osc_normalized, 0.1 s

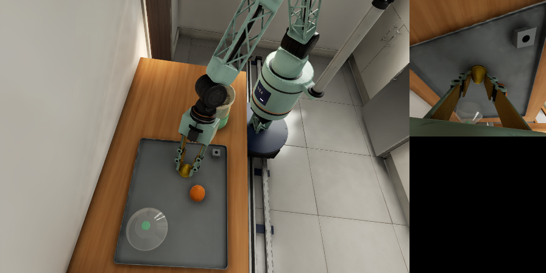R 817 330 40, 34 26 -90, -60 80 0, 43. Base. Camera 1009 666 903, -32 -42 -85, -88 46 10

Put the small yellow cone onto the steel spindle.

[-0.002, -0.002, 0.047, 0.000, 0.000, 0.000, 0.62, 0.000, 0.000, 0.000]
